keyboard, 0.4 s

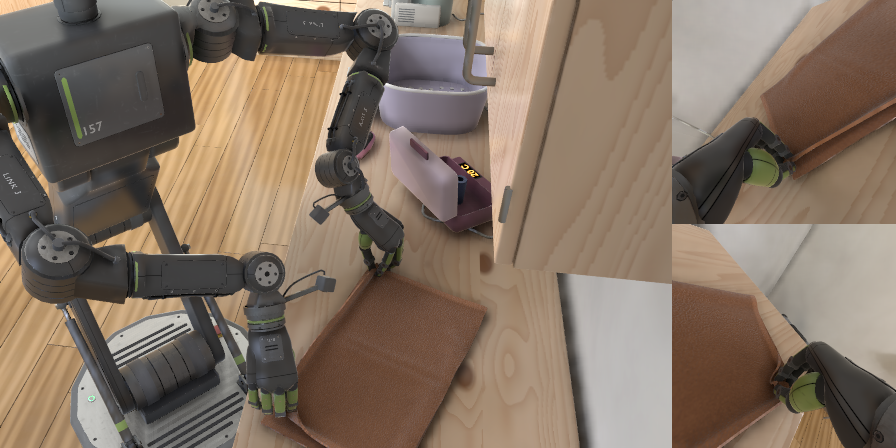R -79 963 644, 1 100 -3, 19 -4 -98, 0, tips 16 40 123, 21 56 126, 4 54 125, -13 52 122, -28 53 109. L 84 964 952, -3 100 3, -88 -4 48, 0, tips 17 -39 125, 21 -54 126, 4 -52 125, -13 -51 122, -28 -53 110. Camera 991, 0 67 75, 100 0 0

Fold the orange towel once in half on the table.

R> a10 s10 k3 l1 z23 thumb -1 -14 2 index 0 10 1 middle 0 8 1 ring 0 7 0 little 1 8 -1 L> a3 r2 w2 z33 thumb -1 18 2 index 1 -15 0 middle 0 -12 0 ring 1 -8 0 little 2 -9 -1
